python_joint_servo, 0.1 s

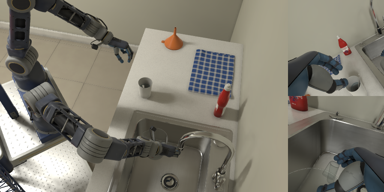R joints 79 74 40 106 -8 -23 -2, 653 -468 860, 46 38 -81, 60 -80 -3, 66, tips 13 0 104, 18 78 106, 3 79 106, -10 79 102. L joints -41 11 -26 129 -71 -32 75, 614 -109 1174, 4 -41 -91, -83 49 -26, 19, tips 13 -23 104, 20 -55 105, 5 -55 105, -9 -34 55. Torso joints 642. Camera 182 -984 2197, 31 51 -80, 86 -52 0
right.servo_j([1.387, 1.290, 0.705, 1.845, -0.134, -0.393, -0.039])
right.gripper.move(0.066)
right.move_thumb(0.013, 0.000, 0.104)
right.move_index(0.018, 0.078, 0.106)
right.move_middle(0.003, 0.079, 0.106)
right.move_ring(-0.010, 0.079, 0.102)
left.servo_j([-0.722, 0.199, -0.454, 2.245, -1.243, -0.560, 1.311])
left.gripper.move(0.019)
left.move_thumb(0.013, -0.023, 0.104)
left.move_index(0.020, -0.055, 0.105)
left.move_middle(0.005, -0.055, 0.105)
left.move_ring(-0.009, -0.034, 0.055)
torso.move(0.642)

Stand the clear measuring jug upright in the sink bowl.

right.servo_j([1.397, 1.254, 0.711, 1.865, -0.124, -0.380, -0.031])
right.gripper.move(0.067)
right.move_middle(0.004, 0.079, 0.105)
left.gripper.move(0.020)
left.move_thumb(0.013, -0.023, 0.105)
left.move_index(0.020, -0.056, 0.105)
